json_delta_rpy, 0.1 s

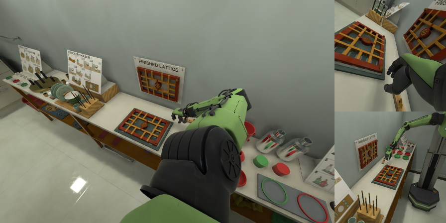R 257 -619 91, 5 -4 -100, 93 -35 6, 28, tips 15 25 124, 24 68 126, 6 68 125, -10 40 66. Base. Head -65 48. Camera 79 -72 821, 29 -61 -74, -91 -42 0

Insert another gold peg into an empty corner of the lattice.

{"arm": {"position": {"x": 0.5, "y": 0.0, "z": -0.1}}, "base": {"forward": -2.4, "left": 0.0, "turn_left": 0.0}}
